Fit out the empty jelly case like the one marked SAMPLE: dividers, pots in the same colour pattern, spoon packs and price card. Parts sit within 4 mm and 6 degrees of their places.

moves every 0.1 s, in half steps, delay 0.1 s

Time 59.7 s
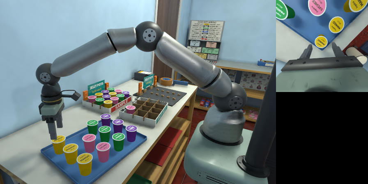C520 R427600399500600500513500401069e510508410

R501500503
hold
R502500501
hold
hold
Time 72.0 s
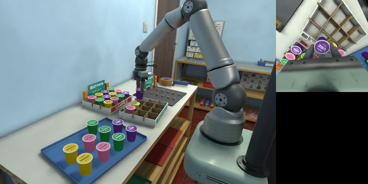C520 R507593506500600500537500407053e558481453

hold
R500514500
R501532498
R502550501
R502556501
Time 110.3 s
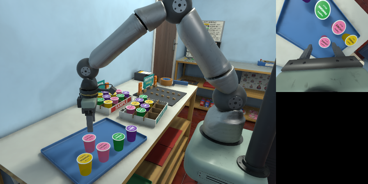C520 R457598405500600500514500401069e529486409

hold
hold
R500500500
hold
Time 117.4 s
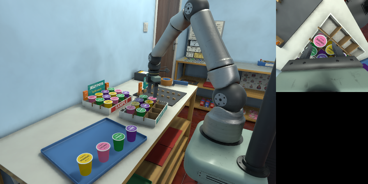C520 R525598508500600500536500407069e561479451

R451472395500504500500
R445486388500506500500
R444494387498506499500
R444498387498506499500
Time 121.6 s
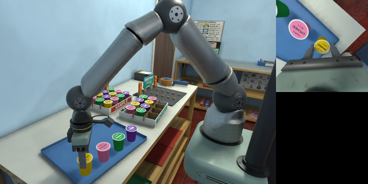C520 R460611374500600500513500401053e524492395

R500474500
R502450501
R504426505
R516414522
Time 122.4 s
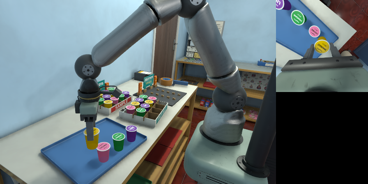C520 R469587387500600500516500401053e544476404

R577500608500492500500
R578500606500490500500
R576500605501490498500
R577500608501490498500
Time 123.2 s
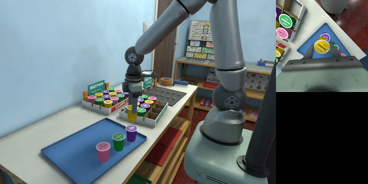C520 R502587434499600500529500404053e568467416

R575500607501490498500
R572502600501492498500
R567510591500494500500
R550520569
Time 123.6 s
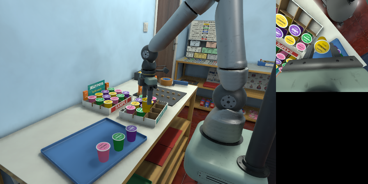C520 R518587457500600499536499407053e573467420

R525532538
R507528513
R501514503
hold
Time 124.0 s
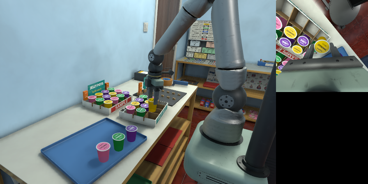C520 R524593464500600499536500407053e570468424

R500500500
hold
R500508500
R498522499
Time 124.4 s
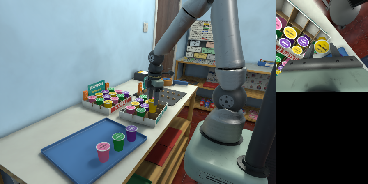C520 R524594464500600500536500407053e569468424

R497540501500498500500
R499554502
R502554501e454518523
R500544500e461516518
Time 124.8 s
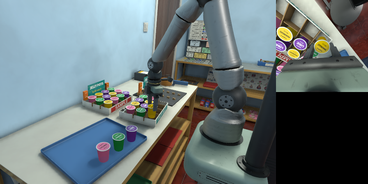C520 R524604465500600499537499407053e561471429

R499534497e474514516
R500526500e484512514
R502514501e491506509
Re495502504
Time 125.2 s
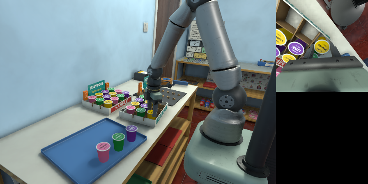C520 R524610464500600500537500407053e557474432

R500500500
hold
hold
R500500500500500500516
hold
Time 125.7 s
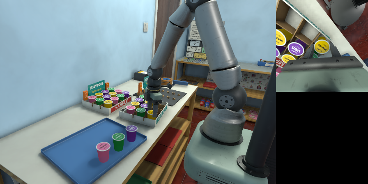C520 R524610464500600500537500407053e556474432

hold
hold
R500492500
R500474500
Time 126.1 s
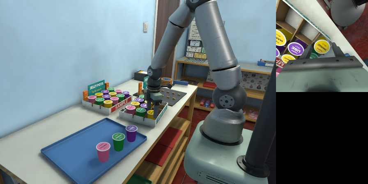C520 R524610464500600500537500407069e557473432

R494454490
R483440476500502500500
R467442451500504500500
R446456422500508500500
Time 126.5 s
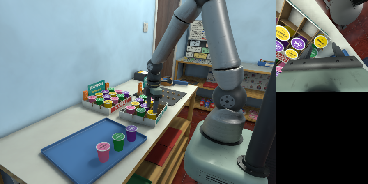C520 R521599461500600500536500407069e565469424

R429472402501510498500
R426486396501510498500
R425496393498512499500
R426500394497512501500
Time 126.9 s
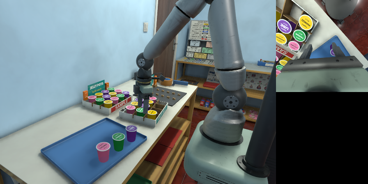C520 R506594439500600501529501404069e562469416

R425500393499510502500
R426500392500510500500
R425502393500512500500
R425504393499512502500
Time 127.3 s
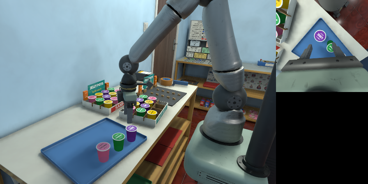C520 R490594415501600501521500402069e552472410

R429506398499510502500
R435512408499508502500
R451520429
R473528461
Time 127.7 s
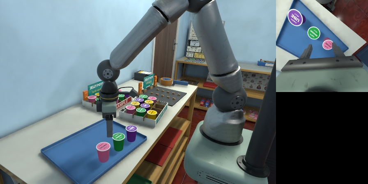C520 R475596394500600500514500401069e541478402

R489526487
R496514498
R500502500
hold
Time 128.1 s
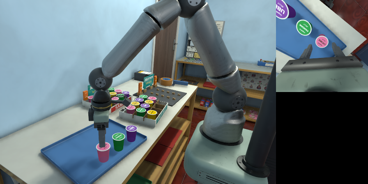C520 R472600391500600500514500401069e538480401

hold
R500514500
R500528500500502500500
R500538500
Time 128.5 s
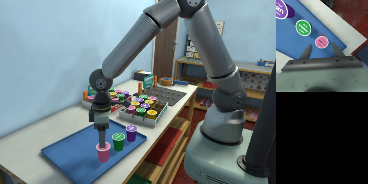C520 R472603391500600500513500401069e536481401

R502538501
R500532500
R500522500
R500512500
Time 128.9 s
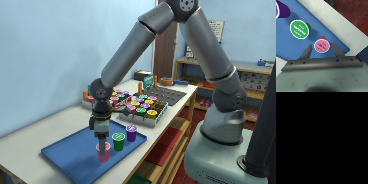C520 R473610391500600500513500401069e532484400

hold
hold
hold
R500500500500500500471
hold
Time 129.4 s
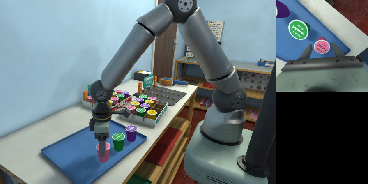C520 R473611391500600500513500401055e532484400

hold
hold
R500490500
R500474500
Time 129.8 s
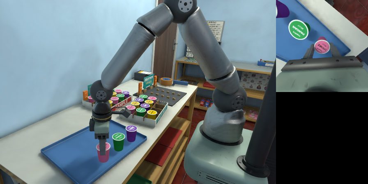C520 R473610391500600500513500401053e532484400

R501452503
R502432505
R512418520
R528412542
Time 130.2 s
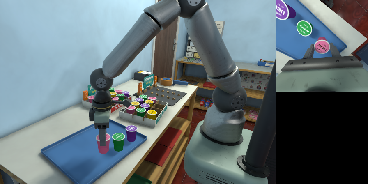C520 R474596393499600500513500401053e541478403

R545430569499496497500
R559466591499492497500
R568492603500492500500
R570500604500490500500
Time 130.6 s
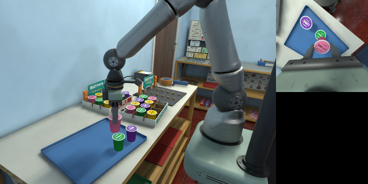C520 R486587411500600499517500402053e556470410

R570500604501490498500
R569500606501490498500
R571498607500490500500
R569500606500492500500
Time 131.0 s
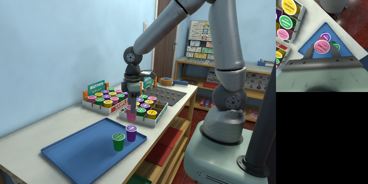C520 R501587435500600499525499403053e566468415

R569500606503492499500
R569500606503490499500
R570500604500490500500
R567500605500490500500
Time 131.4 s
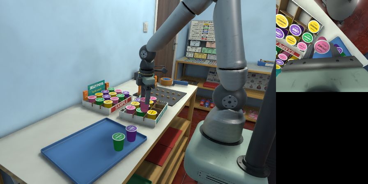C520 R517587458500600499532500405053e571467420

R566502599501492498500
R559510589501494498500
R544522568
R523532534e476510521
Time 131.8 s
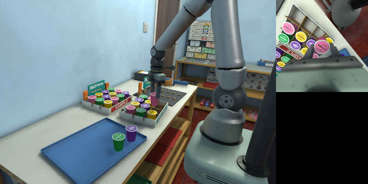C520 R529589477500600499536499407053e570468426

R505528512
R499512502
hold
hold
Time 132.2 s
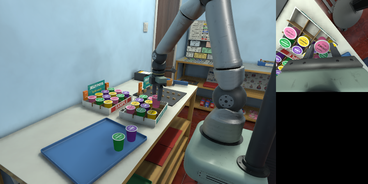C520 R530593479500600500536500407053e567469428

hold
R500516500
R500534500500498500500
R500550500
R501556498
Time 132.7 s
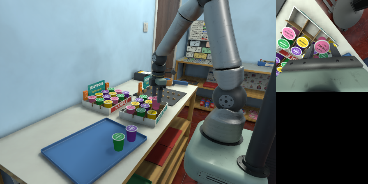C520 R530598479500600500537500407053e562471432

R500550500
R500538500
R500528500
R500520500
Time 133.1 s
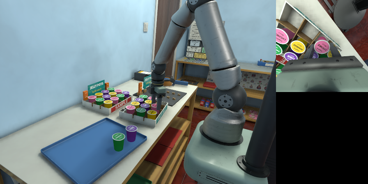C520 R530608479500600500537500407053e557475437

R500510500
hold
hold
R501502498500500500516
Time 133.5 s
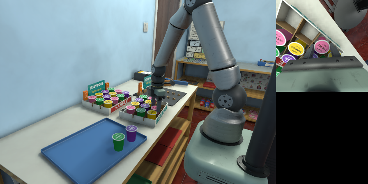C520 R530610479500600500537500407053e556475438

hold
hold
hold
R500490500
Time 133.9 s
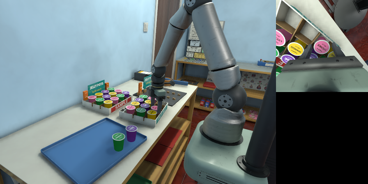C520 R530610479500600500537500407069e556475438

R499474502
R495458493
R488444480500502500500
R473442457500504500500
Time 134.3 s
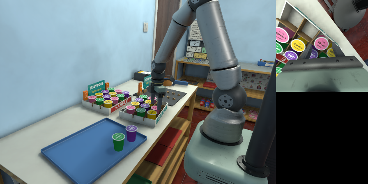C520 R529602477500600500536500407069e561472432

R452452428500508500500
R441470406500510500500
R436484397500510500500
R433492395500510500500
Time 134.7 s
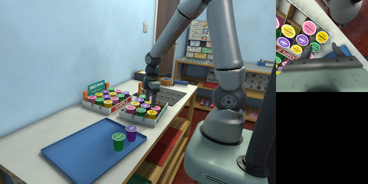C520 R517594458500600500530500405069e565468421

R433498395498512499500
R433500395498512499500
R433500395499512502500
R434502393499512502500
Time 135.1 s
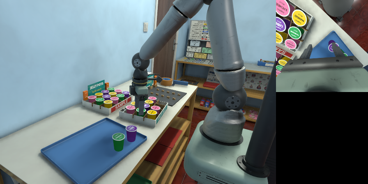C520 R502594434500600500522500402069e560469415

R433504395499512502500
R437508400500510500500
R443512410500508500500e458518464
R456520432e461518471
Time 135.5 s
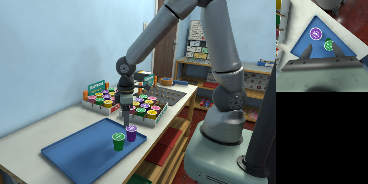C520 R488596412500600501514501401069e551472407

R478528464e467516485
R492526489e478510495
hold
R500502500
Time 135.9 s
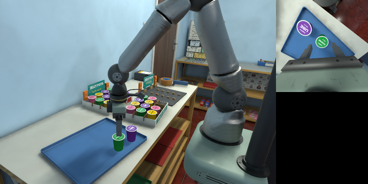C520 R485600408500600500513500401069e546475405

hold
hold
R500514500
R500528500
